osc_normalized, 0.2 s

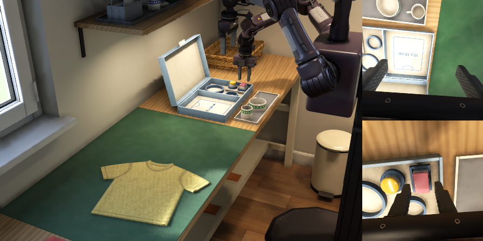R 528 -327 84, 0 0 -100, -100 2 0, 38. L 503 -18 346, 0 0 -100, 0 100 0, 110. Base. Camera -147 1720 954, 40 -79 -46, -90 -44 -2

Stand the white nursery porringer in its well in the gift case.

[-0.058, -0.009, 0.164, -0.005, -0.003, -0.051, -0.03, 0.000, 0.000, 0.000, 0.000, 0.000, 0.000, -1.00, 0.000, 0.000, 0.000]
